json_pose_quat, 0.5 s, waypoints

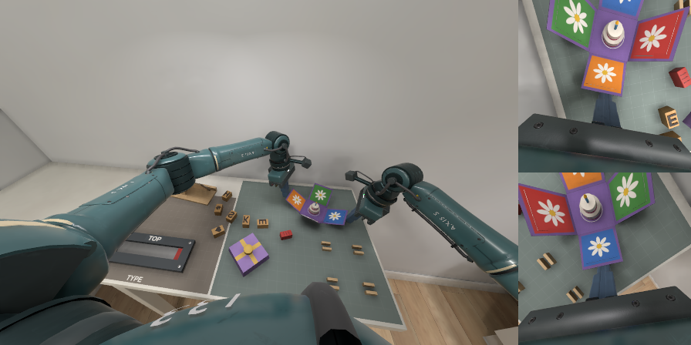R 510 -155 858, 6 22 -97, 97 -25 0, 0. L 555 64 857, -5 -24 -97, -97 24 -1, 0. Base. Camera 110 26 1333, 72 23 -65, 30 -95 0
{"right": {"position": [0.510, -0.155, 0.858], "rotation": [0.070, -0.784, -0.610, -0.093], "gripper": 0.000}, "left": {"position": [0.555, 0.064, 0.857], "rotation": [0.096, 0.612, -0.781, 0.079], "gripper": 0.000}, "base": [0.000, 0.000, 0.000]}

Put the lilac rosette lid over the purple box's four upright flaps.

{"right": {"position": [0.519, -0.120, 0.882], "rotation": [0.098, -0.779, -0.606, -0.127]}, "left": {"position": [0.549, 0.027, 0.884], "rotation": [0.128, 0.608, -0.776, 0.105]}}
